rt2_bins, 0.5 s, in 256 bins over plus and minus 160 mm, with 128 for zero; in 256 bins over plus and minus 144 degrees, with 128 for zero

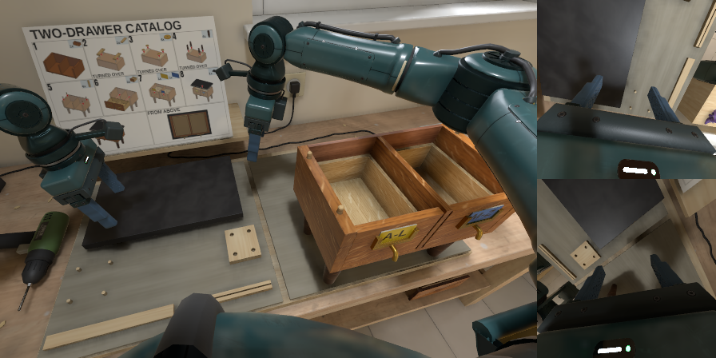R 546 -102 206, 6 14 -99, 92 -39 0, 80. L 482 199 163, 0 -17 -98, -100 0 0, 80. Base. Head -14 45. Camera 108 -20 539, 69 -17 -71, -24 -97 0

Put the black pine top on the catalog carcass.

0 153 149 76 130 127 144 70 181 195 93 125 128 128 70 128 128 128 128 128
